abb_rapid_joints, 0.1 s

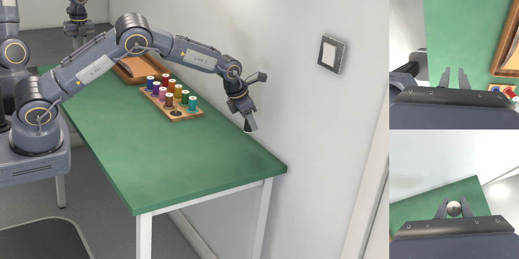R joints 8 48 -8 61 -19 41 9, 695 -370 891, 44 -10 -89, -23 -97 0, 28. L joints 13 4 -4 114 -22 58 -96, 351 349 933, 0 0 -100, 100 0 0, 20. Torso joints 457. Base. Camera -162 -1472 1617, 44 76 -48, 88 -48 6
T_ROB_R: MoveAbsJ [7.6,47.8,-7.6,61.2,-19.2,40.6,8.8], vmax, fine, tool0;
T_ROB_R: g_MoveTo 28.5;
T_ROB_L: MoveAbsJ [13.3,4.5,-3.8,113.6,-22.3,57.7,-95.8], vmax, fine, tool0;
T_ROB_L: g_MoveTo 19.9;
Set_torso [457.1];
Set_base [0.0,0.0,0.0];

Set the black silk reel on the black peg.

T_ROB_R: MoveAbsJ [4.2,45.4,-7.9,67.1,-20.4,38.3,9.7], vmax, fine, tool0;
T_ROB_R: g_MoveTo 22.6;
Set_base [0.1,0.1,0.0];
